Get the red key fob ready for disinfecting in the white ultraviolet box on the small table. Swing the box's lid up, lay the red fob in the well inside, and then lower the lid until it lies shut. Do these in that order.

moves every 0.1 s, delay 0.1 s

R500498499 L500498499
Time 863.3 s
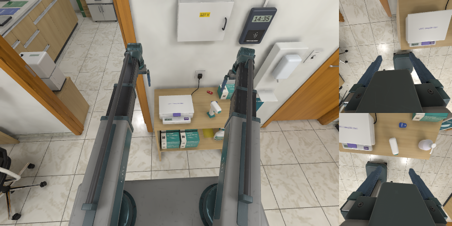C555 R585674411500600500600500506080e579611387 L453674421500600500600500506080e453611395

R499498503501501499500 L503498498502500500500
R499498510502503499500 L509498496504500500500
R499498521505506497500 L518497494508500500500
R500497534508509496500 L528496492513500501500
R500496543510511495500 L535494490516500501500
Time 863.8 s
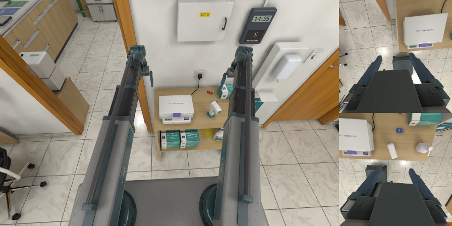C555 R585674418503600505600497499080e577611389 L459674420500600509600500506080e457611390

R501495546511512495500 L538491489517500501500
R500493547512512495500 L539488489518500500500
R500492547512513495500 L539486489518500500500
R499491547512512496500 L538483489518500501500
R499490548513512497500 L538481489518500501500
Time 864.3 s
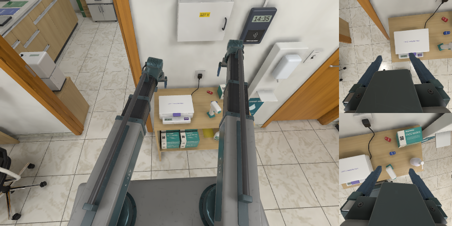C555 R585672444515596523596491475080e572611403 L480669415498591540600500506080e475611367

R500489547513512497500 L539479489518501500500
R499487547513511498500 L539477490518501500500
R500487546513511498500 L537475490517500501500
R500486544513510498500 L536474490517500501500
R499487536511508499500 L530477492514500500500
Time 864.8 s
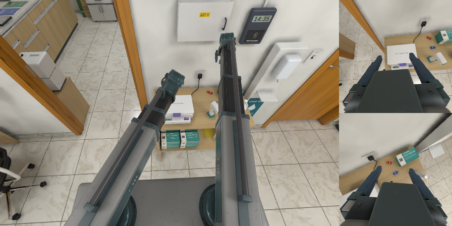C555 R585667471526588540588496453080e566611419 L501657410496573568600500505080e492611345

R499490524508506499500 L520484494510500500500
R499493512505503499500 L510490496505500500500
R499496503
hold
hold
hold
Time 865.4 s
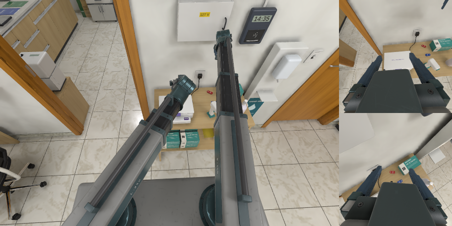C555 R585664480530583547584500446080e563611426 L509652408496564576600500505080e500611337

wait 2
R499500499 L499500499500500500500
R499503499 L499503499
R499507499e500509501 L499507499e500509500
R499510499e500512501 L499511499e500512500
R500514499e500516501 L499514498e500516500
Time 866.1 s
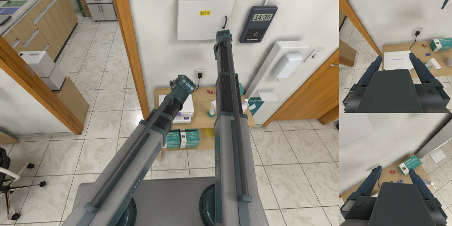C555 R585664480530583547584500446080e563610426 L509652408496564576600500505080e500610337

R500517498e500519501 L500517498e500519500
R499520498e501521501 L500520499e500521501
R499523499e501522503 L499523499e500522502
R499526499e502522505 L499526499e499522503
R500526499e502522504 L499526499e500522503
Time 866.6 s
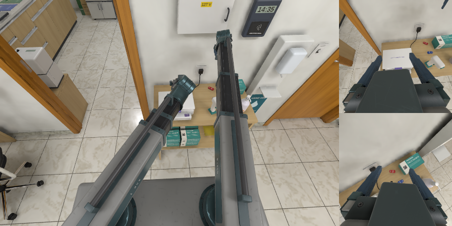C555 R584664480529584546585500447080e563610426 L509652408496565576600500505080e500610338

R500525499e501522503 L499525499e500522502
R499523499e500522501 L499523498e500522500
R499524498e500522501 L500523498e500522501
R499524498e500522501 L500523499e500522501
R499523499e500522501 L499523499e500522501
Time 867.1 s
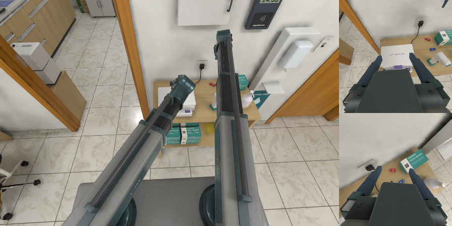C555 R585664480529584546584500447080e564610426 L509652408496566575600500505080e500610338

R499525499e501522502 L499524499e499522501
R499523499e501522502 L499523499e499522501
R500523499e501522501 L499523499e500522501
R500524499e501522502 L499523498e500522500
R499524499e501522502 L500524498e500522501
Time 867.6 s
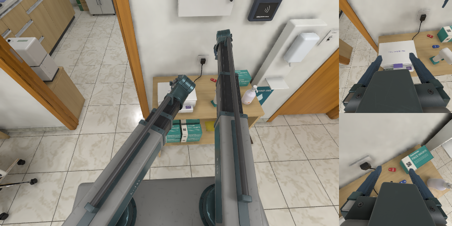C555 R585664480529584546585500447080e564610426 L509652408496566575600500505080e500610338

R499524499e500522502 L500524499e500522501
R499525499e501522502 L500524499e500522502
R500525499e501522502 L499524499e499522501
R500523499e500522500 L499522499e499522500
R499523498e500522500 L499522499e499522500
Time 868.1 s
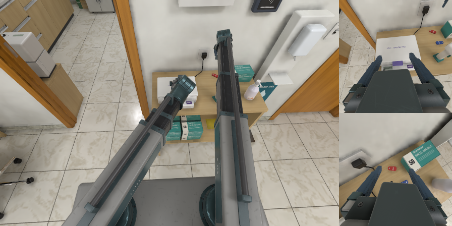C555 R585664480529584545584500447080e564610427 L509653408496566575600500505080e500610338

R499523498e500522501 L500523499e500522501
R499525499e501522502 L500525499e500522502
R499525500e501522503 L499524499e500522501
R500523499e500522501 L499523499e499522500
R500524499e500522501 L499523499e499522500
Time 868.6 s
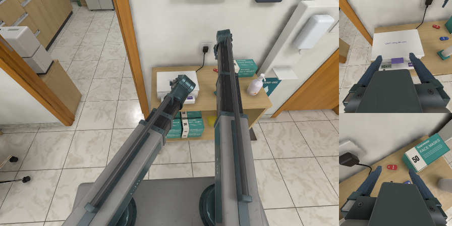C555 R585664480529584545584500447080e564610427 L509653408496566575600500505080e500610338

R499524499e501522502 L500523498e500522501
R499524499e500522501 L500523499e500522501
R499524499e500522501 L499524499e500522501
R499524499e501522502 L499524499e499522501
R500523499e500522501 L499523499e499522500
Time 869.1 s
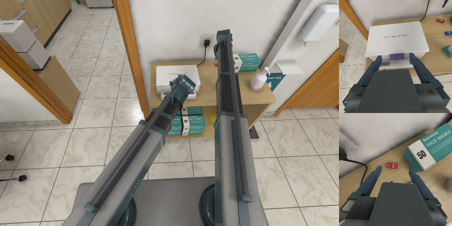C555 R585664480529584546584500447080e564610427 L509653408496566575600500505080e500610338

R500524499e500522501 L500523499e500522500
R499523499e500522501 L500522499e500522500
R499520499e499522499 L500520499e499522499
R499516499e498521498 L499516499e499521498
R500512499e499515499 L499512499e499515499
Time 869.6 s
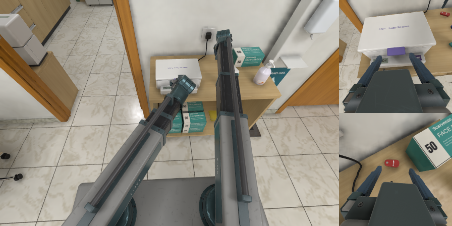C555 R585664480529583546584500446080e563610426 L509652408496565576600500505080e500610338

R500507499e500509501 L499507499e500509500
R500503499e500505501 L500503499e500505500
hold
hold
hold
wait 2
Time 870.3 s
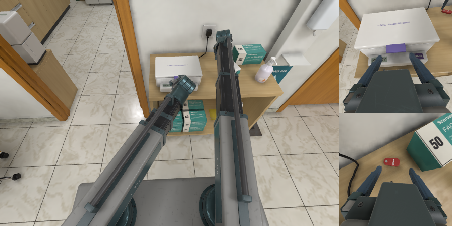C555 R585664480530583547584500446080e563611426 L509652408496564577600500505080e500611337

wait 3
R501501506498500502500 L499498501
R502505512495500503495 L500498504500500500496
R503509517492499505500 L500499508
R503511518490499507494 L500498510500500500495
R503509514490500507500 L500498509
R501506507492500505500 L500498508
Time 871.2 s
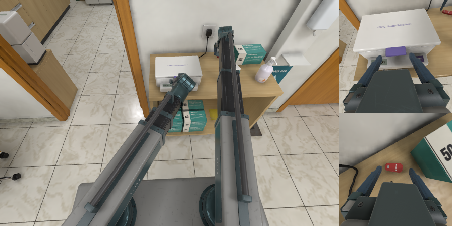C555 R586668487523590537585500447076e568611439 L509652411496564576600500505080e500611341

R500502501495500503500 L500498505
R499500498498500502476 L500498502500500500482
L499498501
L499498501
R498498500
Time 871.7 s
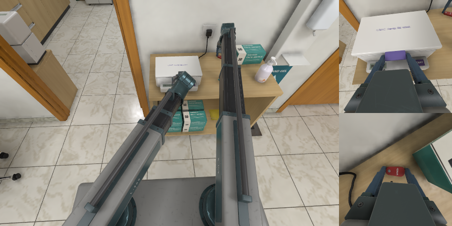C555 R587670489518594530585501447055e572611445 L509652414496564576600500505060e500611344

R499498500500500500500
R499498500500500500494 L499498501500500500497
hold
L499497501501500500500
L499495501502500500500
R500497499501499499500 L499492501504500500500
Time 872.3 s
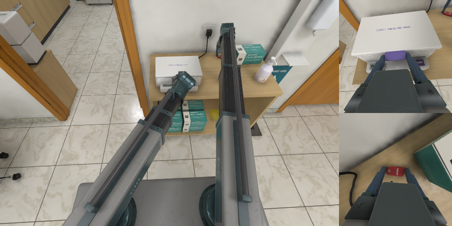C555 R586670489518594530585500447055e572611446 L509651414496564577600500505060e500611344

R500496499502498499500 L499485502508500500500
R499495499502498499500 L499478503511500500500
R499494499503498498500 L499472504514500501500
R498494499504498497500 L498468506516500501500
R498493498506497496500 L499466508517500500500
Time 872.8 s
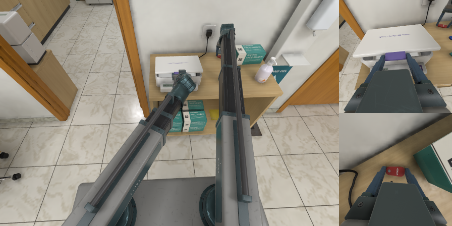C555 R586669489519592534587500450055e571611443 L509643415496550586600500505060e500611339

R497491498506496496500 L498465510517499501500
R495490497507496496500 L498463512517499502500
R494489496508495495500 L498463514517500501500
R492487494509494495500 L498463518517500501500
R490485493509493494500 L498463521517499501500
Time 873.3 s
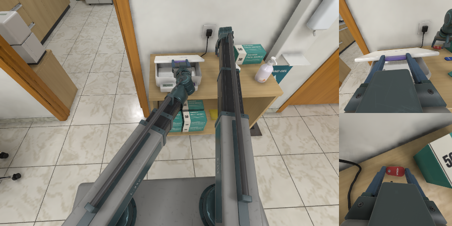C555 R584665488523585547590499457055e567611434 L509625422495522597600500505060e500611338

R486483490509492494500 L498462526516500500507
R483482487510492494500 L497462531516499500506
R480480482511490493500 L497465535515499501500
R477480478511489493500 L497469538514500501500
R474479473511488494500 L497473540512499500500
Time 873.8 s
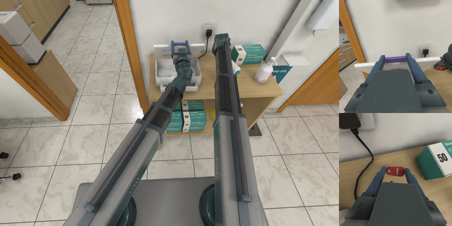C555 R575657481523572565596495472055e560611417 L508608438496495600600500504060e500611350

R472479470511486494500 L497477542510499501500
R471481468510485494500 L496483543508499501500
R472483469509484496500 L496487542506500500500
R473484471508484497500 L496492539503499500500
R474485474507483497500 L497495534
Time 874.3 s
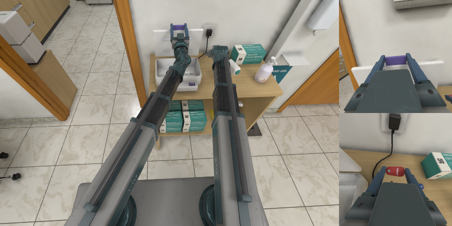C555 R561647464509557582599489497055e553611390 L507599460495480598600500505060e501611373

R473488476505482498500 L497497524
R474490478504482499500 L498498515
R472492481503482499500 L498498506
R469495485502481498500
R466499488500481498500
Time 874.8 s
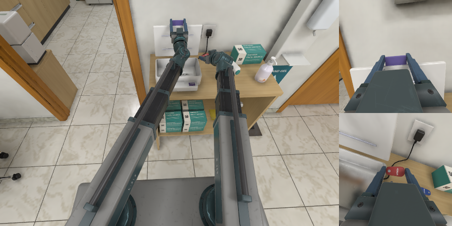C555 R546643453483550585595484529055e554611375 L506599470495480598600500505060e501611385

R465502490498481499500
R466505492496482499500
R468508493495482498500
R472511493494483497500
R476513493492484496500
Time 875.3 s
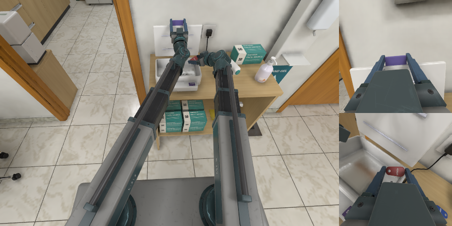C555 R528646448457555572579484559055e553611377 L506599470495480598600500505060e501611385

R480516492491484495500
R484518492490485494500
R488519493489487493500
R491519493488488492500
R494519493488489491500
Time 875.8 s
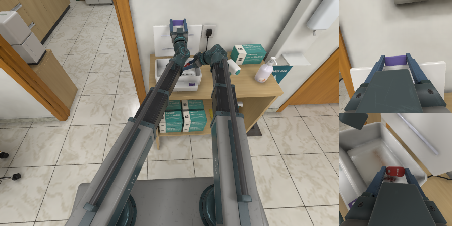C555 R520656444447571547558490581055e551611388 L506599470495480598600500505060e501611385

R496518493488490491500
R498516493490492491500
R499513494491494491500
R500509496493495493500
R500506497495496495500
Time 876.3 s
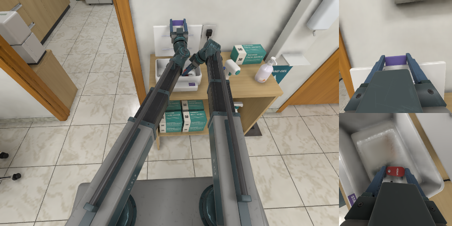C555 R518665441455586524544498590055e546611400 L506599470495480598600500505060e501611385

R500503498497498496500
R499501498498499498517
hold
R499499499
hold
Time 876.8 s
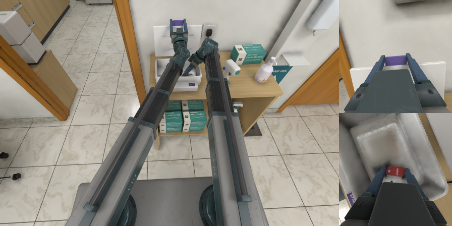C555 R519667441458589519541500591055e544611404 L506599470495480598600500505060e501611384

R499499499500500500500
hold
hold
R499498499500500500500
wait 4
R499498498
hold
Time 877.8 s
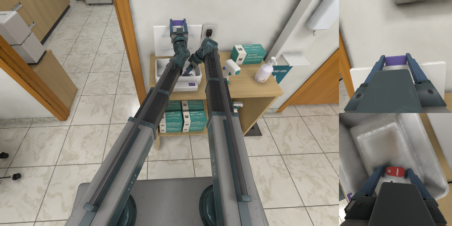C555 R518667441459589518541500591072e544611404 L506599470495480598600500505060e501611384

hold
hold
R499496500502501502500
R499493501504502504500
R499489502507505506500
R499485504510507508500
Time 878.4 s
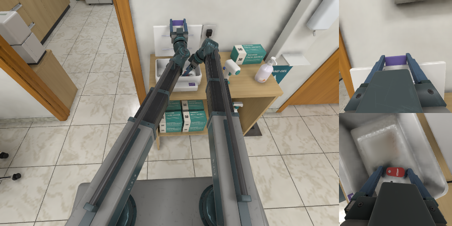C555 R518666441457588521542499591072e545611402 L506599470495480598600500505060e501611384

R501481504512509508500
R503479505512510509500
R505478505512510509500
R507477505512511508500
R509477505511512507500
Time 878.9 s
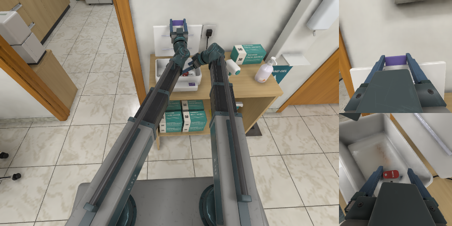C555 R519658444449574545557489581072e550611390 L506599470495480598600500505060e501611384

R511478506511513507500
R514479507510514506500
R517480507509514505500
R522483507507515504500
R526486506506517503500
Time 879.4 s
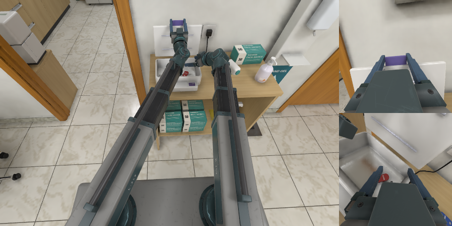C555 R527647448456557569577484562072e552611379 L506599470495480598600500505060e501611384

R529487506505517503500
R531488507505517503500 L499498498
R533489508504517503500 L499497494
R532488508504517504500 L500497488
R531486509505515506500 L500498477
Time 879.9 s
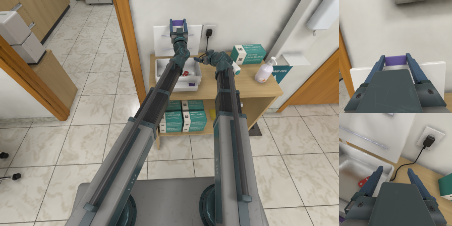C555 R543642452477548584593485534072e554611374 L506599469495480598600500505060e501611384

R529484509506514509500 L501499468
R529482505507512511500 L501503460498500500500
R528481499507509512500 L502506456496500500500
R527483490506507512500 L502512455494500500500
R526486484505505511500 L502515457492500500500
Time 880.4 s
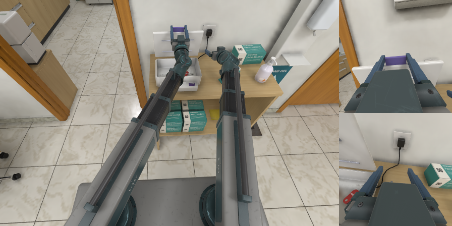C555 R559634456491536593600500510072e561611373 L507601452494483598600500506060e501611367

R520490485503502508500 L501520458490500500500
R512494490502501504500 L502525460488500500500
R505496494 L501529462486500499500
L501533466484501500500
R499498499500500500500 L501534470483501500500
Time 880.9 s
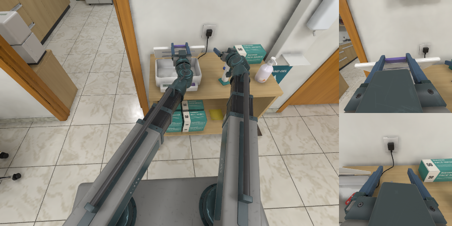C555 R569631451491531595599512505072e568611367 L508613431494502600600500506060e501611346

L501535474483500499500
L501534478483500498500
L501534481483500499500
L501535485483500499500
L501533487483500499500
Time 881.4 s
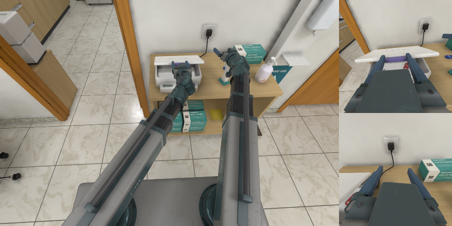C555 R569631451491531595599513505072e568611367 L509630419494530595600500506060e500611337

L500530490484500499500
L501526492485500499500
L500521494488501499500
L500516496490501500500
L500511497493500500500
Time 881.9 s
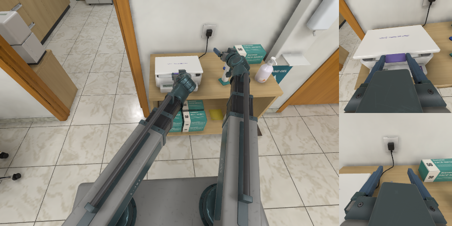C555 R569631451491531595599513505072e568611367 L509645415495554584600500506060e500611340

L500506498495500499500
L500504498
L500502498497501500500
L500502498
L500502498497500500500
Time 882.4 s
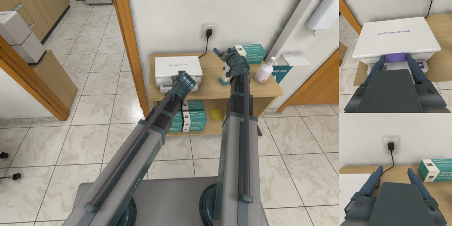C555 R569631451491531595599513505072e568611367 L509649415495560580600500506060e500611342

L500502498
L500501498498500500500
L500501498498501500500
L500502498497501500500
L500502498
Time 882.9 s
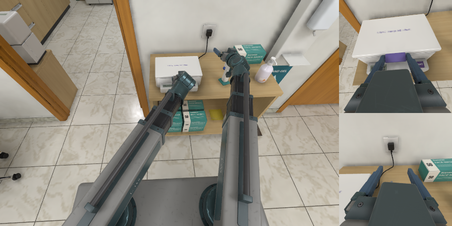C555 R569631451491531595599513505072e568611367 L509651415495562578600500506060e500611343

L500504499497500500520
hold
hold
hold
L500501500
